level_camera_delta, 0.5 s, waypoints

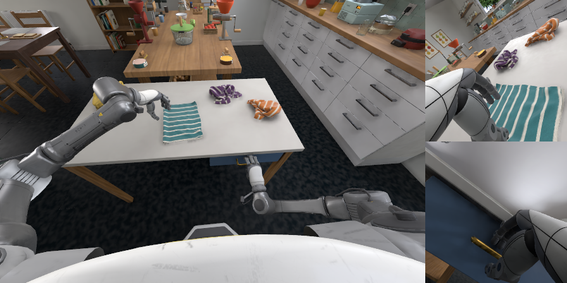R 190 704 378, -7 57 82, -5 -82 57, 36, tips 14 25 134, 25 77 135, 7 77 135, -11 77 132. L -236 449 510, 9 98 16, -50 18 -85, 54, tips 13 -16 134, 25 -86 135, 7 -86 135, -12 -86 131. Base. Camera 1413, 0 80 60, 100 0 0

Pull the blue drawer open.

R500500500499500500484t502509500i500492500m500491500r500489500 L500500500500500500501t500500500m500500500r500499500 B500500500
